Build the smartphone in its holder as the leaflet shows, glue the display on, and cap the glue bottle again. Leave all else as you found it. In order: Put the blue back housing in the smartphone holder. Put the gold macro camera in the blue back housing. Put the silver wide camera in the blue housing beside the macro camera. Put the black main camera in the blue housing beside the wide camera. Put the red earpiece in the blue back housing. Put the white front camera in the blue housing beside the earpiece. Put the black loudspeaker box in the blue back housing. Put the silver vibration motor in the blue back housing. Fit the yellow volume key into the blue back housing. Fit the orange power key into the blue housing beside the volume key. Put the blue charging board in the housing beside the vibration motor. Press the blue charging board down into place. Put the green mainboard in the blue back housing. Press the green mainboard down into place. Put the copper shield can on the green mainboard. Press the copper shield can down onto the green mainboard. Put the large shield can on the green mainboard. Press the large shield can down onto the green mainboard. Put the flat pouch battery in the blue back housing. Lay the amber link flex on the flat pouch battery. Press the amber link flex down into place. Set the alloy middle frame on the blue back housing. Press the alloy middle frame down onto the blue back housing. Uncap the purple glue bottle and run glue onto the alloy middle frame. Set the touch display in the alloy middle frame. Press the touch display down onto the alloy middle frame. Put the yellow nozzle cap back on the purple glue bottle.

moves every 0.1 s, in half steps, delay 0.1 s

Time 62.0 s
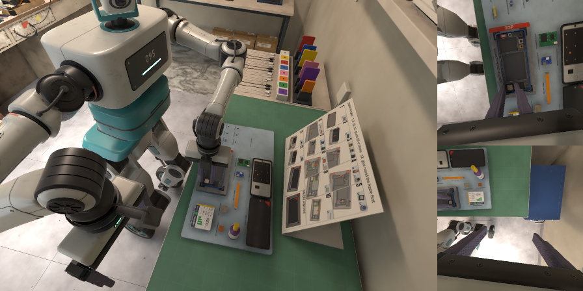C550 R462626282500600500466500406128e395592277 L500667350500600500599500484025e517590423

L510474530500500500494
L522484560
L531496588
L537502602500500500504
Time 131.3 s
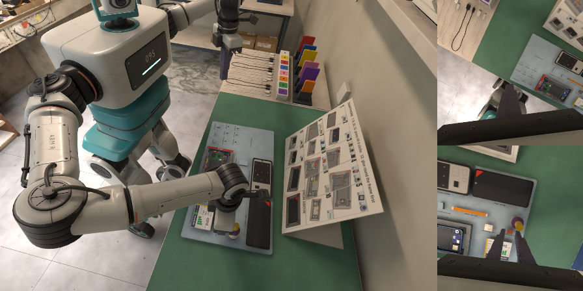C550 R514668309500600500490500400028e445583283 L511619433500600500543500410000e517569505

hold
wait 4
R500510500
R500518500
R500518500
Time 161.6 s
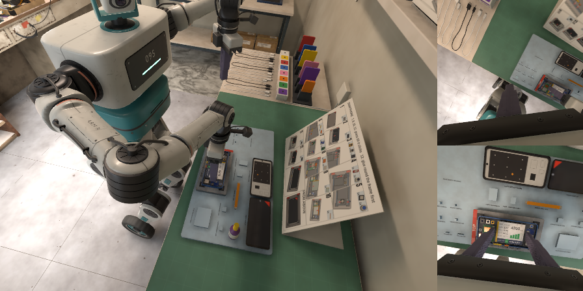C550 R508669362500600500484500401087e469582301 L511619433500600500544500410000e517569505

hold
hold
R500492500
R500484498500502500500
R506476492500514500500
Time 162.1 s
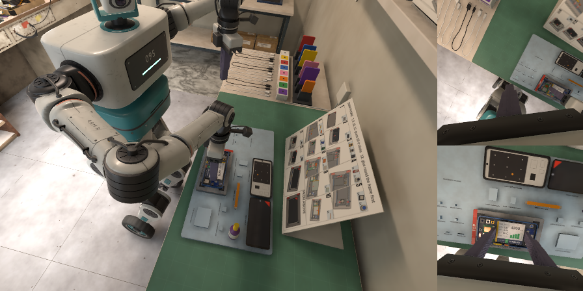C550 R508668362500600500484500401080e469581301 L511619433500600500544500410000e517569505

R514474484500530500460e494480496
R524484472500554500460
R530496460500574500460
R532504456500582500460
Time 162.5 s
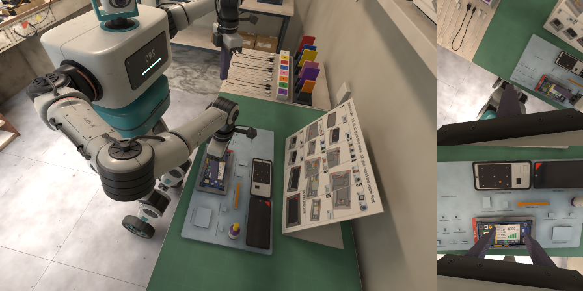C550 R512663358500600500454500411057e467579299 L511619433500600500544500410000e517569505

R534504456500582500473
R536502456500582500500
R536502456500584500500
R534502456498582498500e500498500
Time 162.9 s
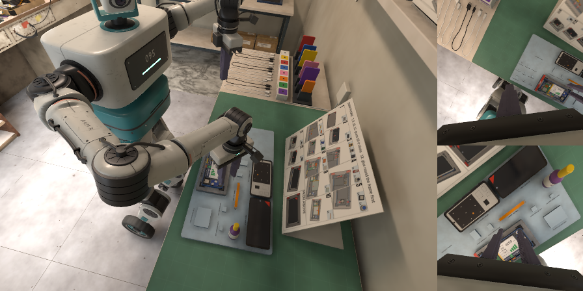C550 R519664349499600500414499449040e466580298 L511619433500600500544500410000e517569505

R532504458498578498500e502494502
R528508466500564498500
R520514474500548500500
R512518486500526500500
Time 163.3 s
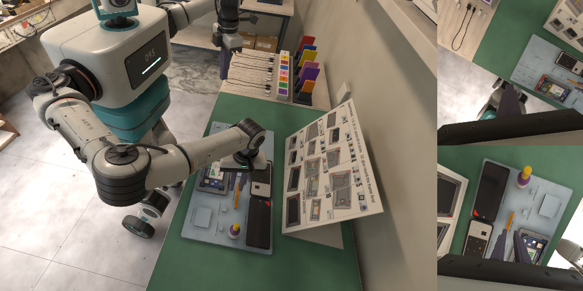C550 R526666340499600500400499508019e467581299 L511619433500600500544500410000e517569505

R504518496500510498500
R500512500 L500500500
hold
R500500500
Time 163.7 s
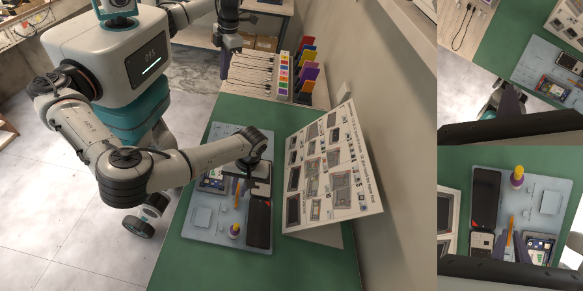C550 R527669339500600500401500517019e467582299 L511619433500600500544500410000e517569505

hold
hold
R500500500
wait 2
R500510500
R500518500
R500518500
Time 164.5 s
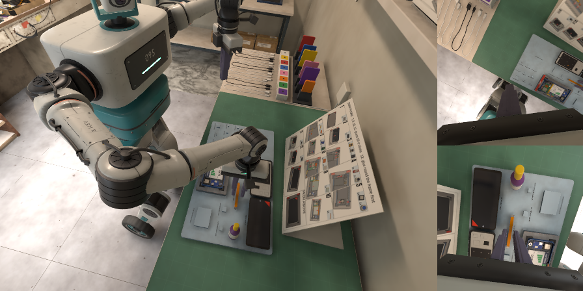C550 R527669339500600500401500516019e467583299 L511619433500600500544500410000e517569505

R500512500
hold
hold
R500500500500498500489
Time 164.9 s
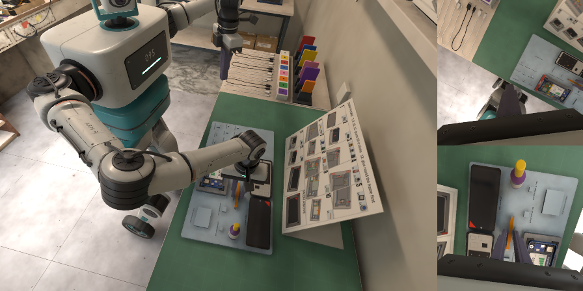C550 R527672339500600500401500516019e467584299 L511619433500600500544500410000e517569505

hold
hold
hold
hold
hold
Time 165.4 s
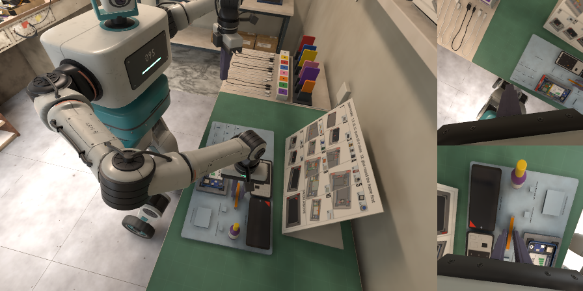C550 R527672339500600500401500516019e467584299 L511619433500600500544500410000e517569505

hold
hold
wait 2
R500494500
R498486500
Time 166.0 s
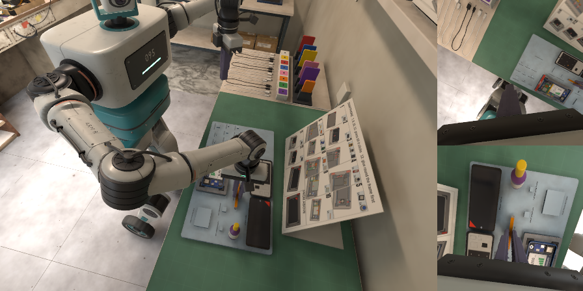C550 R527672339500600500401500516008e467584299 L511619433500600500544500410000e517569505

R494476510
R484470524
R466476550
R449486572
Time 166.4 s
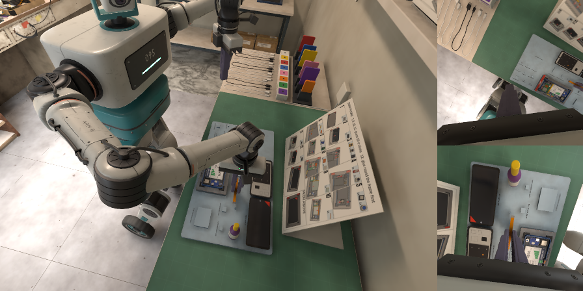C550 R523666345500600500401500516008e466581298 L511619433500600500544500410000e517569505

R445492578500502502500
R449494572e514484518
R460500554e512492514
R474508536e508502508
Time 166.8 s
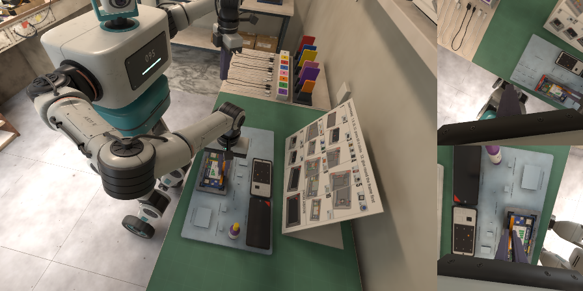C550 R512665359500600499401500516008e469578301 L511619433500600500544500410000e517569505

R488514520
R494516508
hold
hold
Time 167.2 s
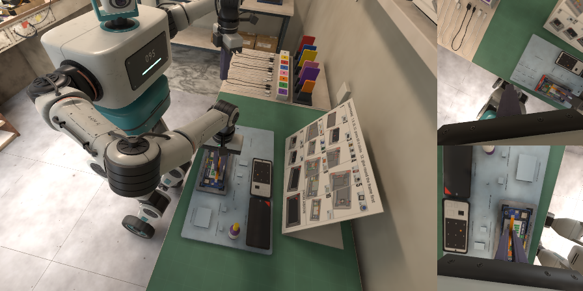C550 R510668362499600500401500517008e470579302 L511619433500600500544500410000e517569505

hold
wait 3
R500502500
hold
hold
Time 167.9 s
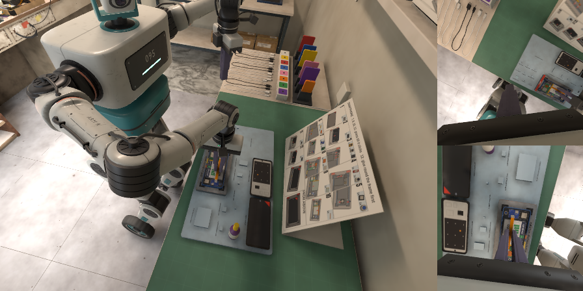C550 R510668362499600500401499517008e470580302 L511619433500600500544500410000e517569505

hold
R500502500
hold
R500504500
R500504500500500500503
R500504500
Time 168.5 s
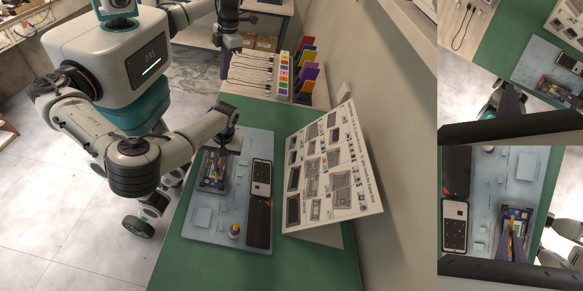C550 R510669362499600500401499516008e470580302 L511619433500600500544500410000e517569505

hold
hold
hold
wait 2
R500494500
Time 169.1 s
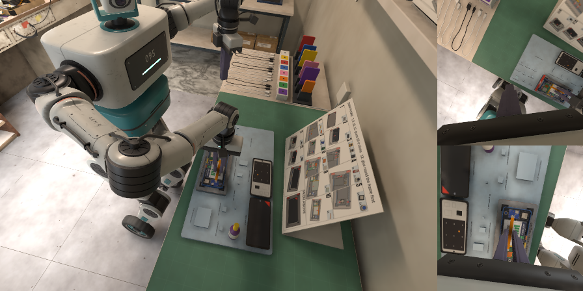C550 R510669362499600500401499516011e470580302 L511619433500600500544500410000e517569505

R500490500
R500492500
R500496500
hold
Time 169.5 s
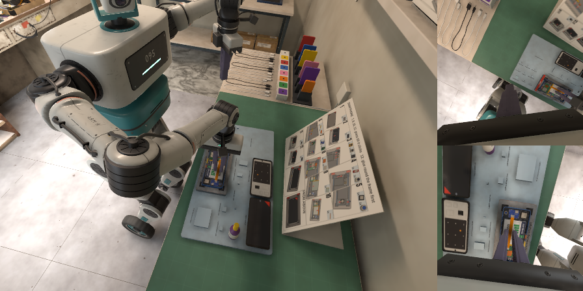C550 R510667362499600500401499516011e470579302 L511619433500600500544500410000e517569505

hold
R500500500500500500489
hold
hold
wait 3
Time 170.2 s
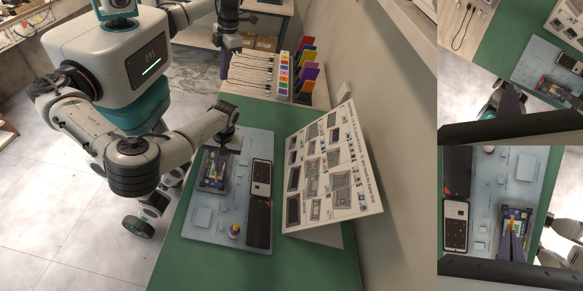C550 R510667362499600500401499516000e470579302 L511619433500600500544500410000e517569505

hold
R500504500
R500506500
R500506500
R500506500
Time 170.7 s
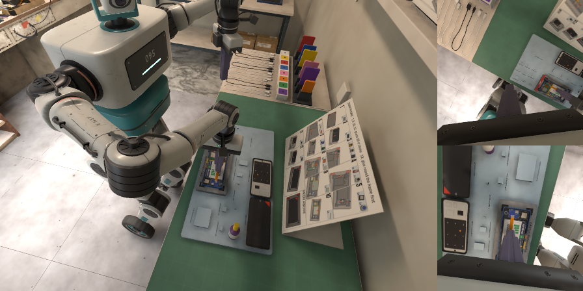C550 R510668362499600500401499516000e470580302 L511619433500600500544500410000e517569505

R500508500
R500508500
hold
hold
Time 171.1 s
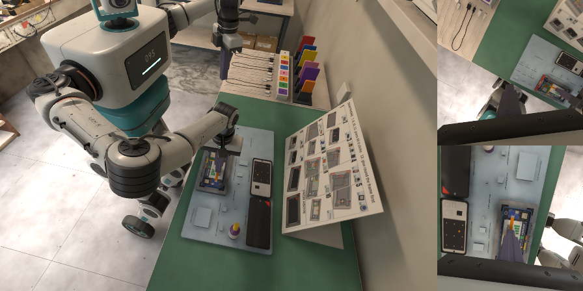C550 R510669362500600500401500516000e470580302 L511619433500600500544500410000e517569505

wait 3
R500498500
R502490500
R520478498
R546472494500500500540
R582482493500500500540
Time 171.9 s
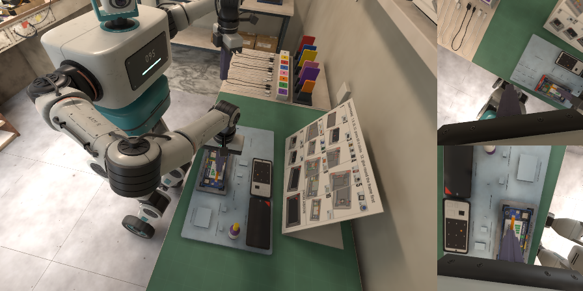C550 R514666362499600500401500516000e471579304 L511619433500600500544500410000e517569505

R610494487500500500540
R620500487500500500540
R618502487500500498540
R598506489498500498539
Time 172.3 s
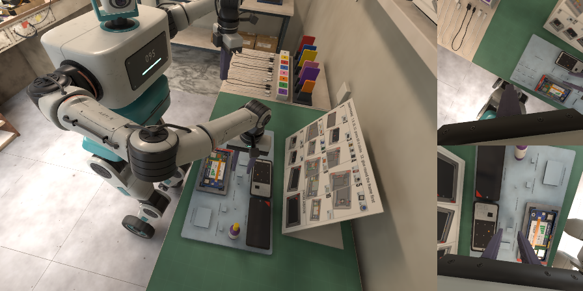C550 R537664359498600500401498516059e480583317 L511619433500600500544500410000e517569505

R572510491
R542516496
R518520498500500496500
R506512498
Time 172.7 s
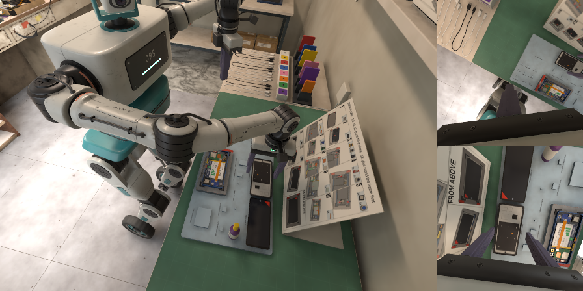C550 R550667358498600500401498516088e484587326 L511619433500600500544500410000e517569505

R502504498
hold
hold
hold
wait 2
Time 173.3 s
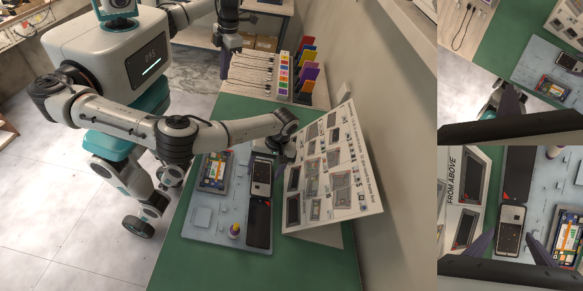C550 R551668358500600500401500516088e484587326 L511619433500600500544500410000e517569505

R500510500
R502520500
R500520500
R500512500
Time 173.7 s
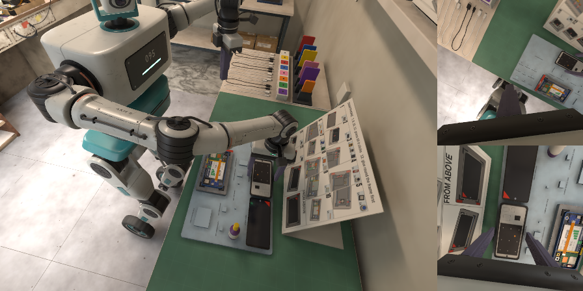C550 R551671358500600500401500516088e484589326 L511619433500600500544500410000e517569505

hold
hold
R500500500500500500486
hold
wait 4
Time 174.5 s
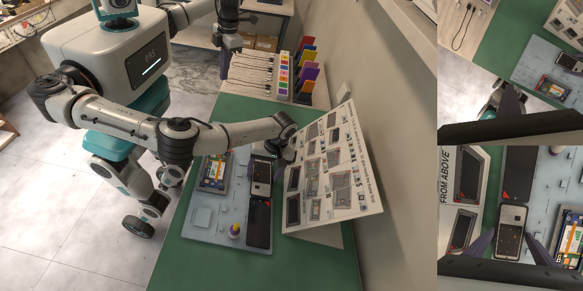C550 R551672358500600500401500516081e484590326 L511619433500600500544500410000e517569505

hold
R500500500500500500495
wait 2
R500494500
R498486500
R486474502
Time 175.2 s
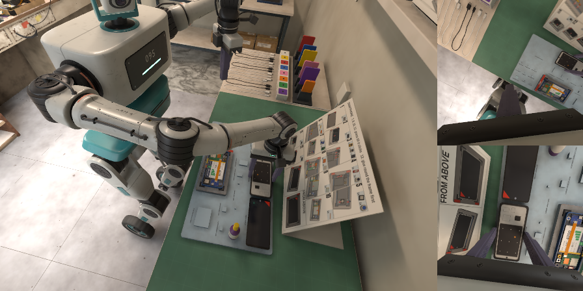C550 R551671358500600500401500516076e484589326 L511619433500600500544500410000e517569505

R468470506
R436478512e476466450
R408488515
R394494517
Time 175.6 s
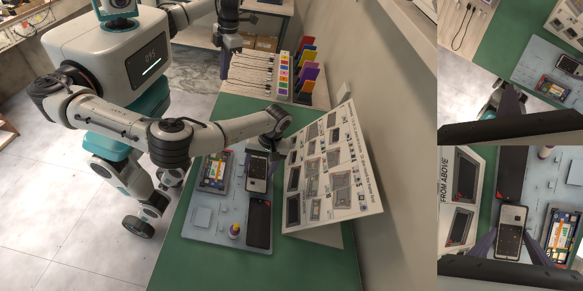C550 R540666360501600499401501516076e479582315 L511619433500600500544500410000e517569505

R394494519
R398494519
R406496517
R426504513
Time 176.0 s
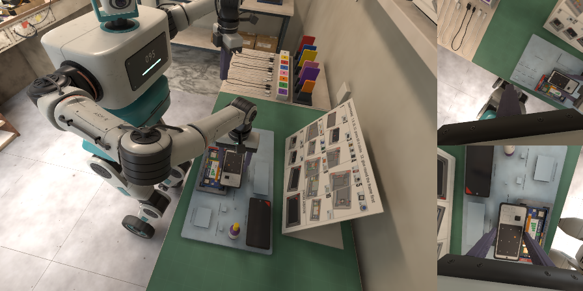C550 R520664363501600500401501516076e473579307 L511619433500600500544500410000e517569505

R450510508
R474514504
R490516502
R498510502
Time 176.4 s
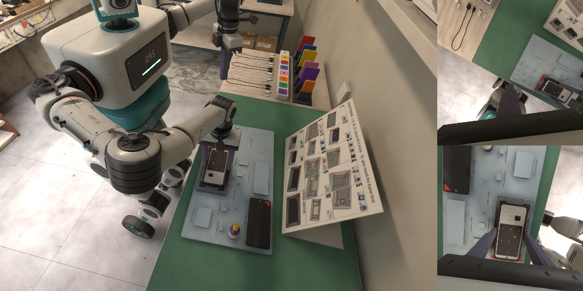C550 R508667365500600500401500517076e471579303 L511619433500600500544500410000e517569505

hold
hold
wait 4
R500502498
R502502498
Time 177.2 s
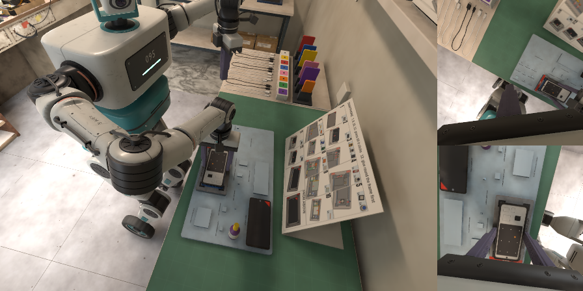C550 R508668365500600500401500516076e471579303 L511619433500600500544500410000e517569505

R502502500
R500502500500500500514
R498502500500500500503
hold
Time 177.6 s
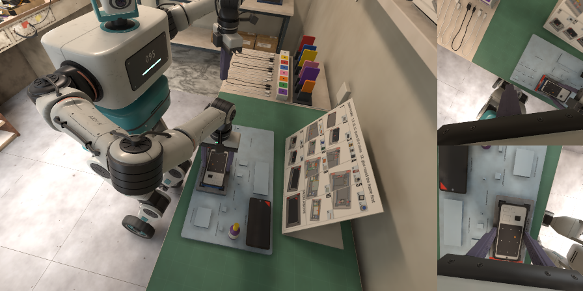C550 R508668365500600500401500516076e471580303 L511619433500600500544500410000e517569505

R500500500
hold
hold
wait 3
R500494500
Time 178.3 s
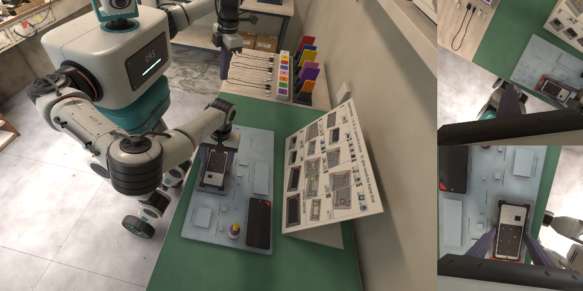C550 R508668365500600500401500516079e471580303 L511619433500600500544500410000e517569505

R500488500
R500490500
hold
R500498500
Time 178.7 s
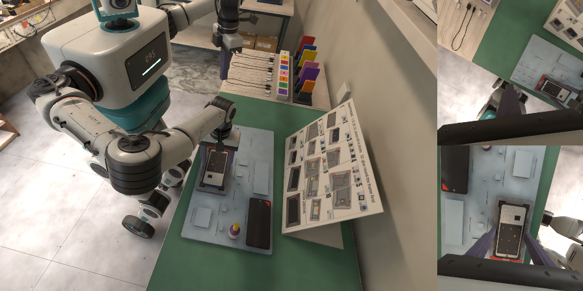C550 R508666365500600500401500516079e470579303 L511619433500600500544500410000e517569505

R500498500500500500460
R500500500500500500460
R500500502500500500460
hold
R500500500500500500460
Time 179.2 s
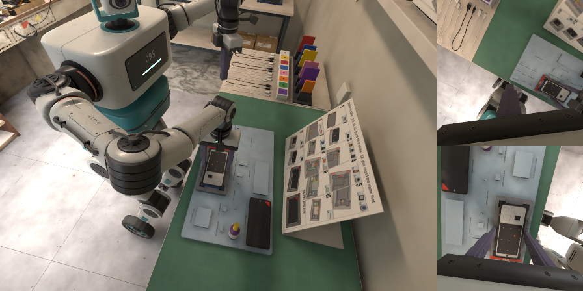C550 R508666365500600500401500516058e470579303 L511619433500600500544500410000e517569505

R500500500500500500460
R500500500500500500471
hold
hold
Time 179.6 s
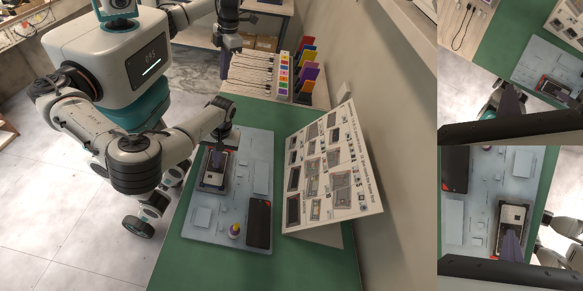C550 R508666365500600500401500516000e470579303 L511619433500600500544500410000e517569505

R500506500
R500510498
R500510498
R500508500
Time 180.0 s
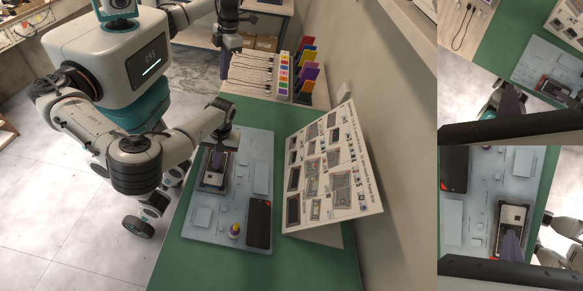C550 R508668365500600500401500516000e471579303 L511619433500600500544500410000e517569505

R500508500
R500508500
hold
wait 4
R498500500 L502504478496496504530
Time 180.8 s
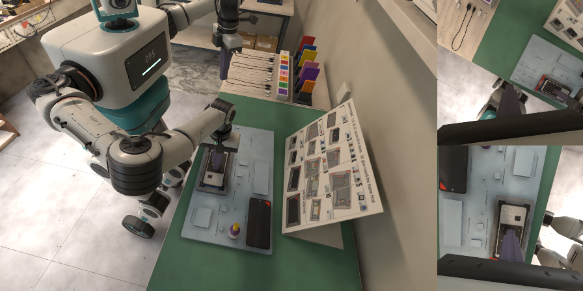C550 R508668365500600500401500516000e471580303 L511619433500600500544500410000e517569505

R498490498 L504510452492490506500
R498470490504502498500 L509518420488484510500e524500454
R498456478510506494540 L511522396484478512500e528502442
R494466450524514486540 L511526382482476514500e528508436
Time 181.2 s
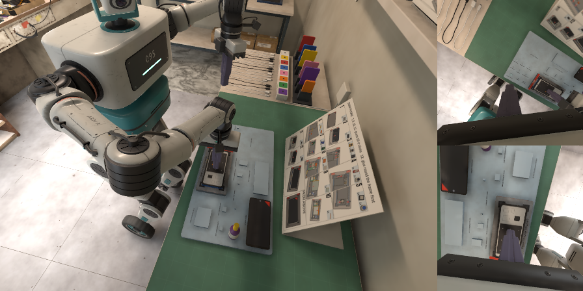C550 R508664363501600502402501518000e467577299 L513622420495600493552497415013e522570496

R489482422538522478540 L511528378480474514500
R487490406544526474540 L511526376480474512500
R487494404546526472540 L509524378480474512500
R487496404548528474500 L511526378478474514500
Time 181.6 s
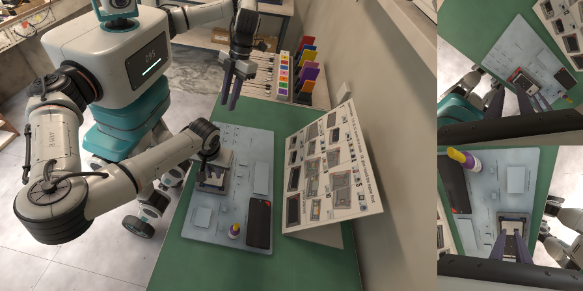C550 R506660346520594528407509535043e431585278 L515627393487597478568493427030e528574480

R485494400548528474500 L513526374478472514500
R487496400546528472500 L511526378480474514500
R489496402546528472500 L511524386480476512500e504524440
R491496408544526474500 L511522392480476512500
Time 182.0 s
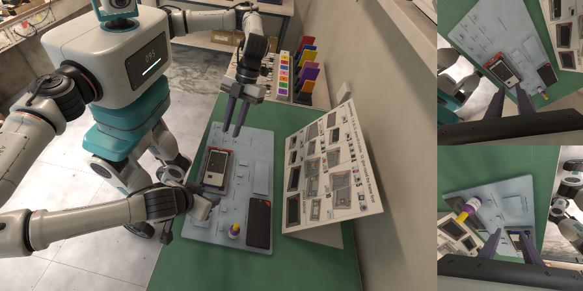C550 R503659325545572553419509557051e399590276 L518633367483591462582492443030e530580466

R497498412540524474500 L511522396482476512500
R505500416538524476500 L511522396482476510500
R526506432530520480500 L511524386480476512500
R548514454522514484500e544534494 L513526378480474514500
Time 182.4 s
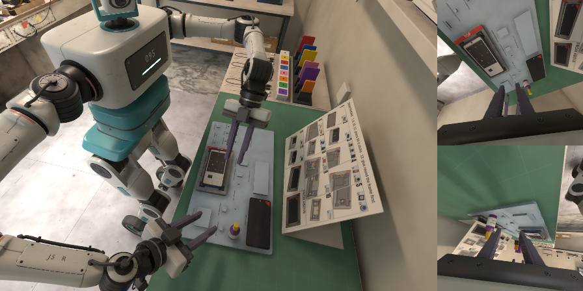C550 R503659305566545560432502573051e395592277 L520638344483584448591493459030e529587452

R560520478514506492500e550542496 L513526378480472514500
R556522494506502498500e548536498 L511524384480474512500
R542516502500502498500e538520498 L509524404482480508500
R528510502e522510500 L506526430488486506500
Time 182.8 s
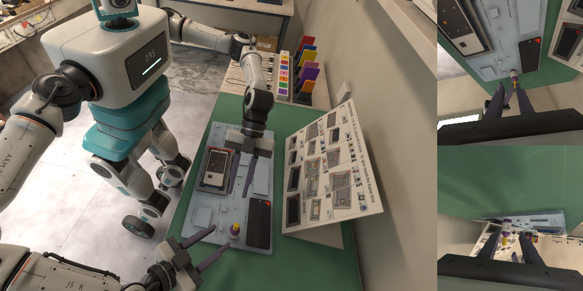C550 R515663301571536561435499576051e406600276 L523644318485574434597499477030e524595436

L502524458492492504500
L500520480496496500500
R500500502 L500512492
hold
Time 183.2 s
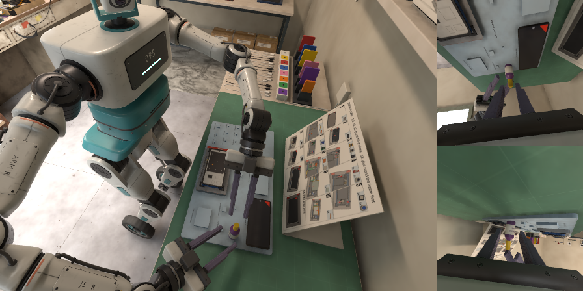C550 R518664301571536560436500577051e407601276 L523649310487571431598500482030e521598431

hold
hold
hold
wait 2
R510504508 L500506494
